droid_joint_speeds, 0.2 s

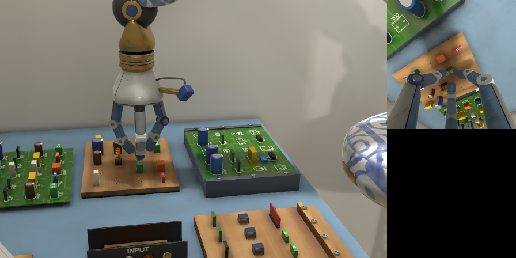R joints -4 44 -11 83 10 54 -42, 601 -27 63, 0 0 -100, 84 54 0, 22, tips 0 -20 146, 16 10 146, -16 9 147. Torso joints 479. Base. Camera 604 848 455, -11 -92 -38, -99 11 1

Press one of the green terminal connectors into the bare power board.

[0.00, 0.02, 0.00, -0.02, 0.00, 0.00, 0.00, 0.85, 0.000, 0.000, 0.000, 0.000, 0.000, 0.000, 0.000, 0.000, 0.000, 0.000, 0.000, 0.000, 0.00]
